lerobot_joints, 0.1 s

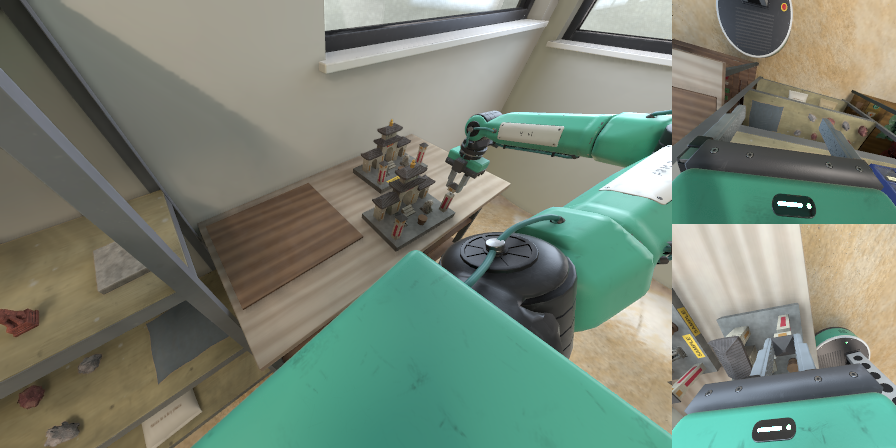R joints 58 109 -78 91 -80 71 80, 304 -766 988, 0 0 -100, -99 14 0, 29. L joints 128 70 -91 139 125 -102 73, 316 278 1222, 0 0 -100, 0 100 0, 110. Torso joints 689. Base. Head -41 48. Camera 112 -53 1478, 50 -44 -75, -66 -75 0
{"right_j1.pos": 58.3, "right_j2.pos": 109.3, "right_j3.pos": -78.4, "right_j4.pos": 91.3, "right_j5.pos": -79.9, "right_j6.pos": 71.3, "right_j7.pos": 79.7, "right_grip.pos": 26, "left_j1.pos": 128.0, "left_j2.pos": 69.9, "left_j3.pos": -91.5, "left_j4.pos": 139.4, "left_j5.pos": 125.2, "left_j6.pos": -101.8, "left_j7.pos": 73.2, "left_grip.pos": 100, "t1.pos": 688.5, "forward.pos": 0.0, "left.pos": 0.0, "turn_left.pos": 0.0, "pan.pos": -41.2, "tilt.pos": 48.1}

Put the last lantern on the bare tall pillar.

{"right_j1.pos": 58.1, "right_j2.pos": 109.3, "right_j3.pos": -78.8, "right_j4.pos": 91.4, "right_j5.pos": -79.8, "right_j6.pos": 70.8, "right_j7.pos": 79.7, "right_grip.pos": 0, "left_j1.pos": 128.0, "left_j2.pos": 69.9, "left_j3.pos": -91.5, "left_j4.pos": 139.4, "left_j5.pos": 125.2, "left_j6.pos": -101.8, "left_j7.pos": 73.2, "left_grip.pos": 100, "t1.pos": 688.5, "forward.pos": 0.0, "left.pos": 0.0, "turn_left.pos": 0.0, "pan.pos": -41.1, "tilt.pos": 48.1}
